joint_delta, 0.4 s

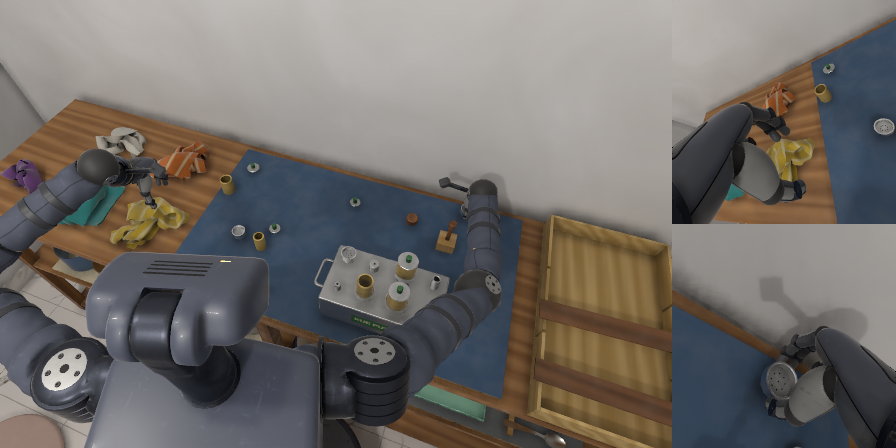R joints 57 47 -46 42 51 -50 18, 671 -574 41, 0 0 -100, 90 -44 0, 42, tips 15 18 124, 24 74 125, 6 75 125, -10 40 65, -22 39 59. L joints 88 63 -74 112 67 -80 48, 552 278 270, 0 1 -100, -100 1 0, 59, tips 15 -9 124, 24 -84 125, 6 -84 125, -10 -40 66, -21 -39 59. Torso joints 706. Base. Camera -105 -173 1029, 59 1 -81, 0 -100 -1

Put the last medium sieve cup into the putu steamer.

R512520478528517485509484t501515498i499492499m500492498r500500496l501501496 L501501501501501499500501t500500500i500500500m500500500r500500500l500500500 B500500500
